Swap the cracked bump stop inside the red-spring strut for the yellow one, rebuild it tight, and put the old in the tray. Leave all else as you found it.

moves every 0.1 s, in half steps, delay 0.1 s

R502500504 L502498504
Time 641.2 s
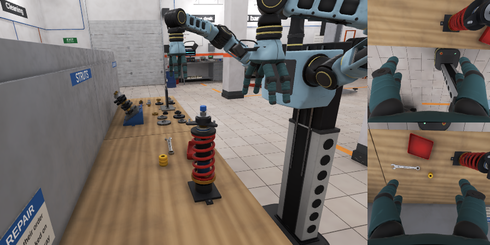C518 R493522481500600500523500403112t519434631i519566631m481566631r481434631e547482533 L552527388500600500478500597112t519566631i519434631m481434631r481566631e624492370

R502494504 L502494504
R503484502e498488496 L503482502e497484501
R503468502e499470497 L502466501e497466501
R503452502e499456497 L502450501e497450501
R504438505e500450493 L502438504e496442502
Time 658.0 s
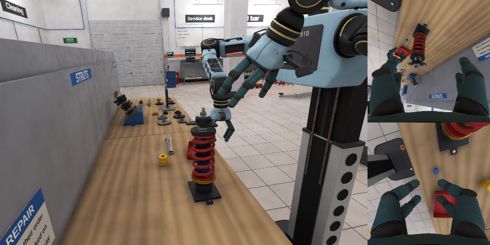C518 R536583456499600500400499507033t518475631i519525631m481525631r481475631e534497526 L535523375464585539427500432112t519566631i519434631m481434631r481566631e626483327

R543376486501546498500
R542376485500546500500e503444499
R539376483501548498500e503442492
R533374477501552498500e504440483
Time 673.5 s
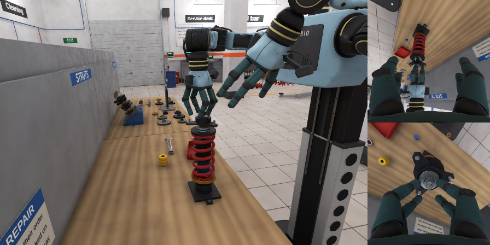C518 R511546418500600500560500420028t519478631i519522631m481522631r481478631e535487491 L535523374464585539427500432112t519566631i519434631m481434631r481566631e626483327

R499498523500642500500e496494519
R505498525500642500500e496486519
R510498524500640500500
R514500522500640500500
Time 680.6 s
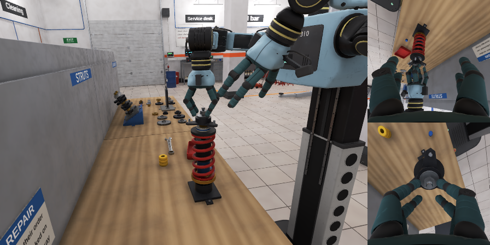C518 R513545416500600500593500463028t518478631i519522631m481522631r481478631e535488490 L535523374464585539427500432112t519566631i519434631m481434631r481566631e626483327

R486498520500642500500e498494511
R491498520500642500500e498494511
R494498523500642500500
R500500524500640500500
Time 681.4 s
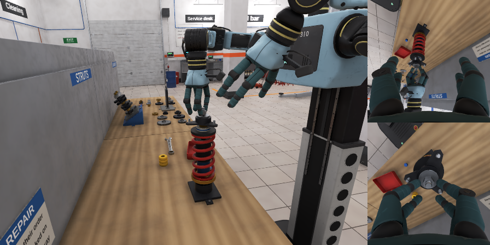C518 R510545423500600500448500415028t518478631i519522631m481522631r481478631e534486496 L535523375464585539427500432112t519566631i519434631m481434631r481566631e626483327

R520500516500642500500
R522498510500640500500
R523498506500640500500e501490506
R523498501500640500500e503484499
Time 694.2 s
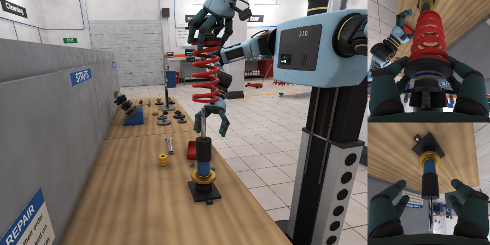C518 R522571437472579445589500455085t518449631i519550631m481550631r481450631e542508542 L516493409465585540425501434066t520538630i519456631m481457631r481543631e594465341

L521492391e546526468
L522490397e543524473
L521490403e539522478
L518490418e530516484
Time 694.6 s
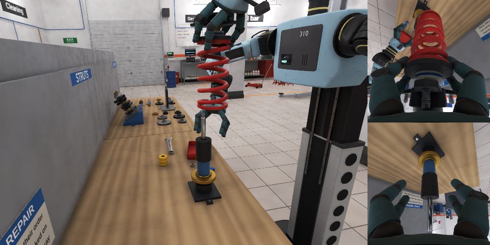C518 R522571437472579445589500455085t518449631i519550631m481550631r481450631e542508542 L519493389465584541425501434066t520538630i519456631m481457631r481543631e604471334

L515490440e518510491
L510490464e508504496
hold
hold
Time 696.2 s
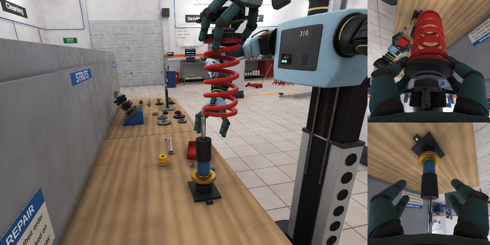C518 R523571437472579445589500455085t518449631i519550631m481550631r481450631e542508542 L521493376465585540425501434066t520538630i519456631m481457631r481543631e609474331

R478496454
R474496443
R471496436 L506488502
R471498436t500506500i500495500m500494500r500505500
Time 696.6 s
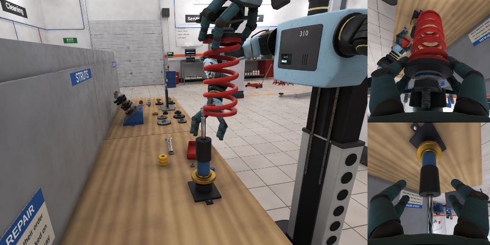C518 R518571428472579445589500455085t518449631i519550631m481550631r481450631e539509534 L521493376465585540425501434066t520538630i519456631m481457631r481543631e609474331

R477496448m500490500r500510500
R486496464t500506500i500494500m500495500
R494496481t500506500i500495500m500495500r500504500
Ri500495500m500496500r500503500
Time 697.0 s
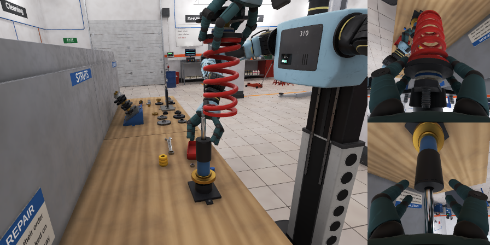C518 R514571418472579445589500455074t518455631i519545631m481544631r481458631e536509524 L521493375465585540425501434066t520538630i519456631m481457631r481543631e609474331

Rt500505501i500493501m500493500r500506500
Rt500514499i500479498m500478497r500522497
R504498505t500511500i500490500m500491500r500509500
Rt500505500m500496500
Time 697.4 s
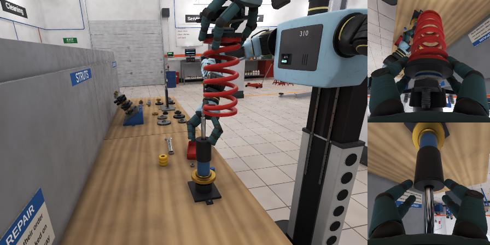C518 R513570418472579445589500455053t518465631i519534631m481532631r481469631e536510523 L521493376465585540425501434066t520538630i519456631m481457631r481543631e609474331

Rt500515497i500477495m500480495r500520495
Rt500529490i500455481m500459481r500541481
Rt500538484i500445468m500450469r500549469
Rt500533487i500449472m500469480r500531480
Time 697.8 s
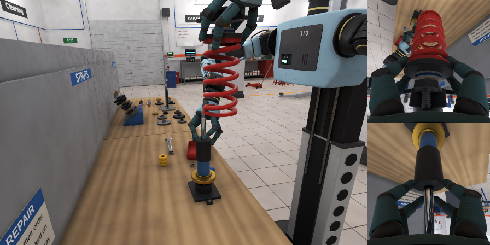C518 R513570418472579445589500455048t518469630i519533631m481507624r481494624e536510523 L521493376465585540425501434066t520538630i519456631m481457631r481543631e609474331

Rt501533488i500450476m500482490r500518490
Rt501527492i500458483m500489496r500511496
Rt501521495i500467489m500497500r500503500
Rt500514498i500476494m500505503r500495503
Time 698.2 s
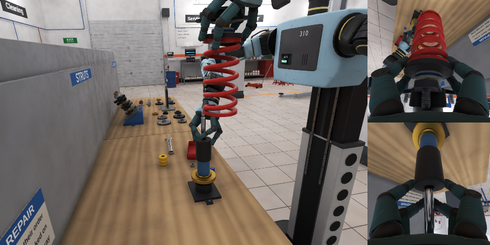C518 R513570418472579445589500455048t519469630i519533631m481506624r481495625e536510523 L521493376465585540425501434066t520538630i519456631m481457631r481543631e609474331

Rt500511499i500482497m500509504r500491504
Rt500509500i500485498m500511504r500489504
Rt500508499i500488498m500511503r500489503
Rt500507499i500489498m500509502r500491502
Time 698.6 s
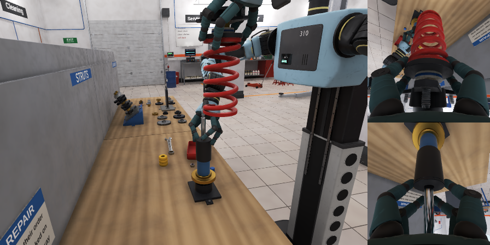C518 R513570418472579445589500455050t519468631i519534631m481514628r481486628e536510523 L521493376465585540425501434066t520538630i519456631m481457631r481543631e609474331

R502498504
Rt500510499i500483497m500499500r500501500
Rt500514498i501477495m500491498r500509497
Rt500520496i501468491m500483494r500517494
Rt500518496i501471492m500487495r500513495
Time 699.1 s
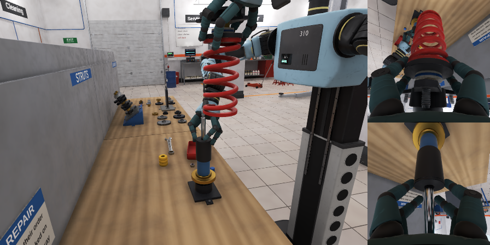C518 R513570418472579445589500455050t519468631i519534631m481518629r481482629e536509523 L521493376465585540425501434066t520538630i519456631m481457631r481543631e609474331

Rt500515497i501476495m500496499r500503499
R504486505t500510498i501482497m500508503r500492503
R504464505t500508499i501485498m500512504r500488504
R504432505t499506499i501487498m500512503r500488503
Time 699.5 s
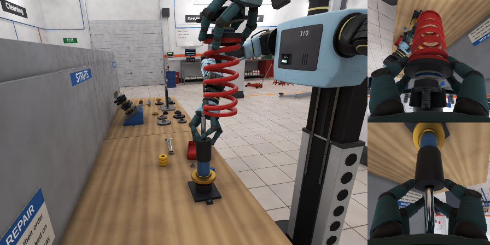C518 R513570418472579445589500455049t519469631i519534631m481509626r481491626e535509523 L521493376465585540425501434066t520538630i519456631m481457631r481543631e609474331

R505400503i501489498m500509502r500491502
R505378503i501489498
R505368503t500509499i501483497m500498500r500502500e492434502
R502366504t500514497i501475494m500490497r500510497e493430503
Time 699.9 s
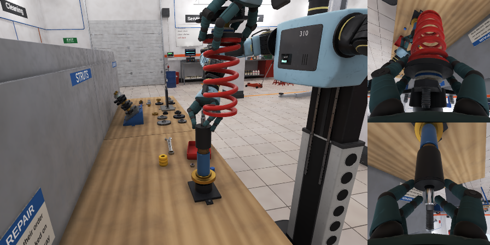C518 R513555418472579445589500455050t518468631i519535631m481521629r481479629e534502525 L521493376465585540425501434066t520538630i519456631m481457631r481543631e609474331

R503364502t500519496i501468491m500482494r500518494
R502366504i501470492m500486495r500514495
R504368505t500516497i501475494m500496499r500504499
R488384511t500512498i501480496m500506503r500494503
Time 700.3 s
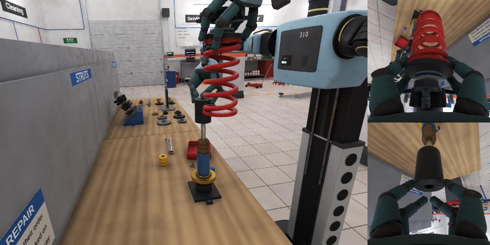C518 R513531418472579445589500455049t518469631i519534631m481508626r481492626e534491525 L521493376465585540425501434066t520538630i519456631m481457631r481543631e609474332

R465406520498502499500t500510498i501484497m500510503r500490503
R441438530498504499500t500508499i501486498m500511503r500489503
R429468536500506500500t500507499i501488498m500510502r500490502
R429510536499508502500t500506499i501489498m500508502r500492502
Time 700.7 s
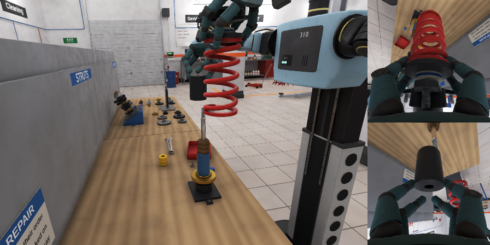C518 R507514420472579445589499454050t518468631i519534631m481515628r481485628e534484526 L521493375465585540425501434066t520538630i519456631m481457631r481543631e609474332

R436556534499508502500t500508499i501486498m500502501r500498501e499524509
R446594529499510502500t500512498i501479496m500494499r500506499
R456614525500510500500t500517496i501472493m500486495r500515495
R465624522502508501500t501519495i501470491m500485494r500516494
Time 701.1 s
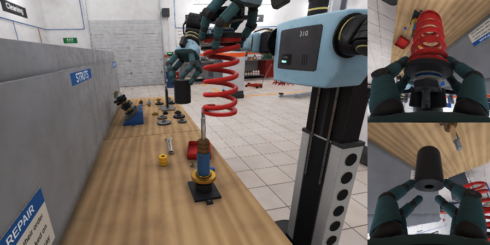C518 R495521426469579447586499450050t518468631i519534632m481520630r481480630e535488528 L521493376465585540425501434066t520538630i519456631m481457631r481543631e609473331

R470624518501508503500t501516496i501474493m500492497r500508497
R473626518499508502500t500512498i501480496m500503501r500497501
R477628516499508502500t500510499i501483497m500509504r500490504e503552492
R479628517499508502500t500508499i501486498m500511504r500489504e503552488
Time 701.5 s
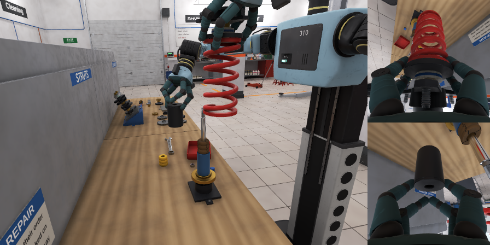C518 R488543429467579449584500445049t519469631i519534632m481508626r481492626e535498529 L521493376465585540425501434066t520538630i519456631m481457631r481543631e609473331

R480628515t500507499i501488498m500510503r500490503e504552481
R480628515500506500500t500506499i501490498m500508502r500492502
R480628515500508500500t500508499i501488498m500503501r500497501
R481626514500508500500t500511498i501482496m500496499r500503499
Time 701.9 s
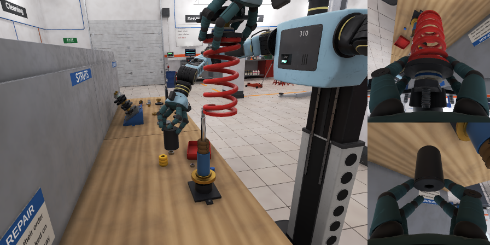C518 R483567431465579450582500442050t519468631i519534632m481520630r481481630e536507527 L521493376465585540425501434066t520538630i519456631m481457631r481543631e609474331

R483626515499508502500t500515497i501476494m500489496r500511496
R487612513499506502500t500517496i501473493m500487495r500513495
R493590510t500515497i501476494m500492497r500508497
R498570506t500513498i501479496m500500501r500501500
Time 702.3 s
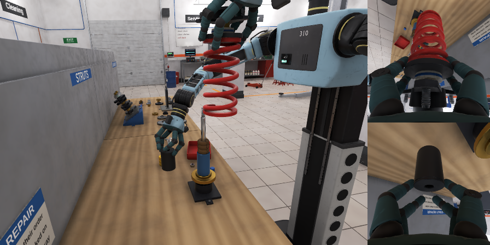C518 R478589433463579451579499439049t519468631i519534631m481513627r481487627e538517521 L521493376465585540425501434066t520538630i519456631m481457631r481543631e609474331

R501558506t500510499i502483497m500507503r500494503
R504550505t500508499i502486498m500509503r500491503
R505542503t500507499i502488498m500509502r500490503
R505528503t500507499i502490499m500508502r500492502
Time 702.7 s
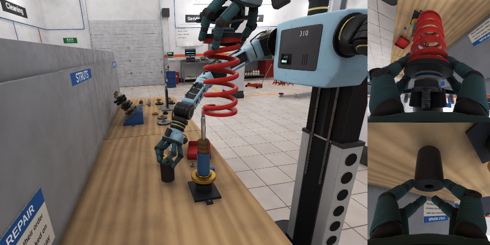C518 R477601433462579451579499438050t519468631i519534631m481515629r481486628e540523516 L521493376465585540425501434066t520538630i519456631m481457631r481543631e609474331

R505514503i502488498m500504501r500496501
Rt500511498i502482497m500497499r500503499
Rt500514497i502476494m500489496r500510496
Rt500517496i502472493m500486495r500514495
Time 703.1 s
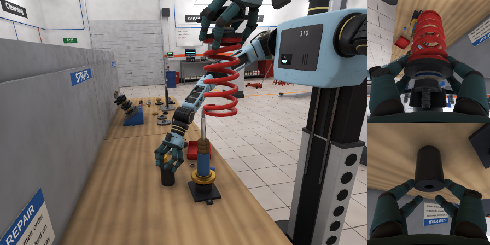C518 R477605433462579451579500438050t518468631i519534631m481521630r481480630e540525514 L521493376465585540425501434066t520538630i519456631m481457631r481543631e609474331

R503500502t500516497i502474494m500491497r500510497
Rt500513498i502477495m500498500r500502500
Rt500510499i502482497m500506503r500494503
Rt500505499i501491499m500503501r500496501
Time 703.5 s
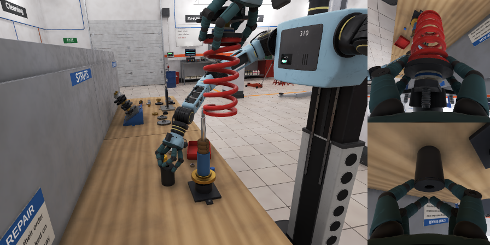C518 R477605433462579451579500438049t518469631i519534631m481509626r481491626e540525514 L521493376465585540425501434066t520538630i519456631m481457631r481543631e609474331

Rt500501500i500499500m500499499r500501499
Rt500498500i500502500m500499499r500501499
Rt500496500i500504500m500502499r500499499
Rt500490500i500510500m500517503r500483503
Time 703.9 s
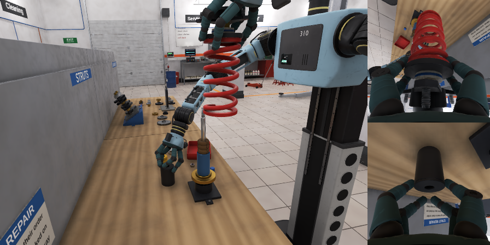C518 R477605433462579451579500438053t518467631i519536631m481511627r481489627e540525514 L521493376465585540425501434066t520538630i519456631m481457631r481543631e609474331

Rt500490500i500510500m500523504r500477504
Rt500496500i500505500m500522504r500478504
Rt500501500i500497500m500515502r500485502
Rm500509501r500491501
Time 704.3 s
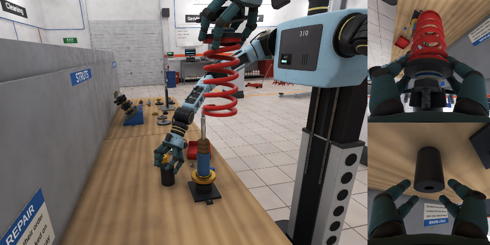C518 R477605433462579451579500438070t518458631i519544632m481532631r481468631e541525514 L521493376465585540425501434066t520538630i519456631m481457631r481543631e609474331

hold
R507486507t500497500i500502500m500507500r500493500
R514468515
R530452530e492472555
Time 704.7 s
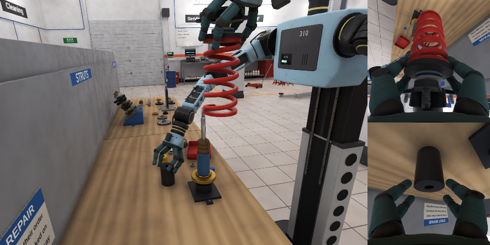C518 R478604433462579451579500438066t518459631i519541632m481540631r481461631e540525514 L521493375465585540425501434066t520538630i519456631m481457631r481543631e609474331

R555446550500496500500
R577446568500494500500
R591452579500492500500
R597456581500490500500
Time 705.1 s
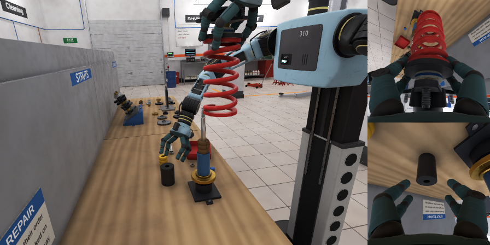C518 R487595442463579451580500440070t518457631i519543632m481543631r481458631e540520528 L521493376465585540425501434066t520538630i519456631m481457631r481543631e609474331

R602458577498488499500
R606454558499486497500
R607448532499486497500
R598444492500486500500
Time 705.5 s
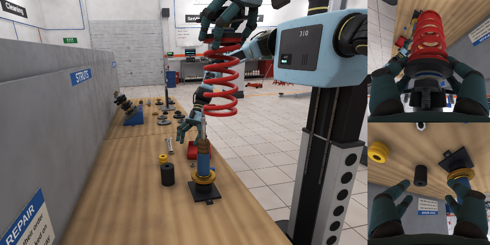C518 R504587454466579449584500445070t518457631i519543632m481543631r481458631e548515548 L521493376465585540425501434066t520538630i519456631m481457631r481543631e609474331

R581442449500486500500
R562446417500488500500
R545450400499488497500
R526460399498492499500
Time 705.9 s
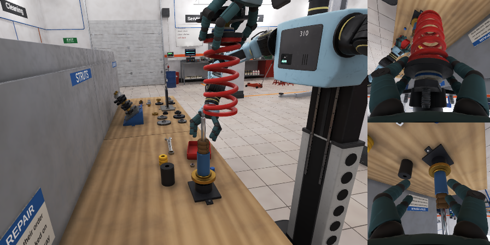C518 R518578444470579446587500452070t518457631i519543632m481543631r481458631e548514549 L521493376465585540425501434066t520538630i519456631m481457631r481543631e609474331

R506472410500494500500
R489484420e465502420
R476492425e470500424
R472494435t500510500i500490500m500495500r500505500e475498430
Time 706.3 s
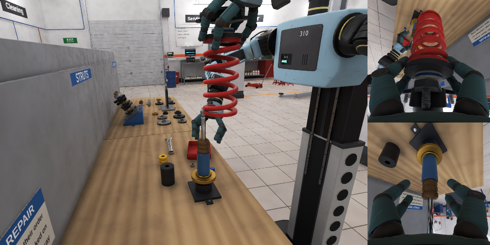C518 R518573428472579446589500455070t518457631i519543632m481543631r481458631e541515535 L521493375465585540425501434066t520538630i519456631m481457631r481543631e609474331

R475498449
R484496467t500504500m500495500r500505500
R493498485t500503500m500495500r500505500
Rm500495500r500505500
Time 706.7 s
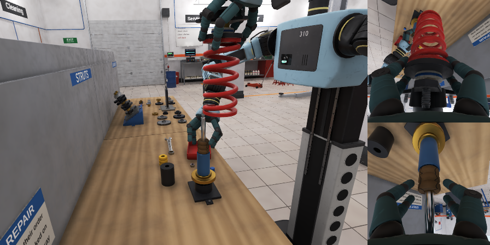C518 R513573418472579446589500455054t518465631i519534632m481538631r481462631e537515524 L521493375465585540425501434066t520538630i519456631m481457631r481543631e609474331

Rt500501500m500499500r500501500
Rt500511498i500483497m500484498r500516498
Rt500505500i500495500m500495500r500505500
Rt500512500i500488500m500488500r500512500
